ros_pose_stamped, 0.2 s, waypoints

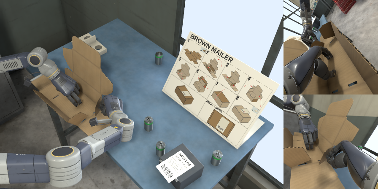R 621 -133 846, -2 60 -80, 58 66 48, 0, tips 15 41 123, 24 49 125, 6 49 124, -10 41 60, -22 41 55. L 565 17 818, 27 -3 -96, -7 100 -5, 47, tips 12 -18 123, 24 -80 125, 6 -80 125, -10 -41 64, -22 -39 58. Base. Camera 185 -862 1864, 45 49 -75, 74 -67 0
right_pose: {position: {x: 0.6208, y: -0.1330, z: 0.8458}, orientation: {x: -0.285, y: -0.906, z: -0.296, w: 0.105}}
right_gripper: {position: 0.0000}
right_thumb: {thumb_x: 0.0149, thumb_y: 0.0414, thumb_z: 0.1232}
right_index: {index_x: 0.0238, index_y: 0.0493, index_z: 0.1254}
right_middle: {middle_x: 0.0058, middle_y: 0.0492, middle_z: 0.1244}
right_ring: {ring_x: -0.0103, ring_y: 0.0414, ring_z: 0.0604}
right_little: {little_x: -0.0218, little_y: 0.0405, little_z: 0.0551}
left_pose: {position: {x: 0.5651, y: 0.0173, z: 0.8176}, orientation: {x: -0.036, y: 0.990, z: -0.021, w: 0.135}}
left_gripper: {position: 0.0465}
left_thumb: {thumb_x: 0.0117, thumb_y: -0.0184, thumb_z: 0.1231}
left_index: {index_x: 0.0235, index_y: -0.0798, index_z: 0.1245}
left_middle: {middle_x: 0.0064, middle_y: -0.0801, middle_z: 0.1248}
left_ring: {ring_x: -0.0098, ring_y: -0.0407, ring_z: 0.0644}
left_little: {little_x: -0.0217, little_y: -0.0390, little_z: 0.0580}
base: {forward: 0.0000, left: 0.0000, turn_left: 0.000}

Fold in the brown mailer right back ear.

right_pose: {position: {x: 0.6105, y: -0.1122, z: 0.8419}, orientation: {x: -0.249, y: -0.921, z: -0.297, w: 0.044}}
right_thumb: {thumb_x: 0.0146, thumb_y: 0.0434, thumb_z: 0.1226}
right_index: {index_x: 0.0239, index_y: 0.0484, index_z: 0.1247}
right_middle: {middle_x: 0.0058, middle_y: 0.0484, middle_z: 0.1239}
right_ring: {ring_x: -0.0104, ring_y: 0.0417, ring_z: 0.0600}
right_little: {little_x: -0.0215, little_y: 0.0405, little_z: 0.0552}
left_pose: {position: {x: 0.5664, y: 0.0204, z: 0.8018}, orientation: {x: -0.035, y: 0.991, z: -0.016, w: 0.132}}
left_gripper: {position: 0.0504}
left_thumb: {thumb_x: 0.0155, thumb_y: -0.0148, thumb_z: 0.1243}
left_index: {index_x: 0.0240, index_y: -0.0798, index_z: 0.1250}
left_middle: {middle_x: 0.0063, middle_y: -0.0802, middle_z: 0.1248}
left_ring: {ring_x: -0.0099, ring_y: -0.0408, ring_z: 0.0638}
left_little: {little_x: -0.0215, little_y: -0.0390, little_z: 0.0580}
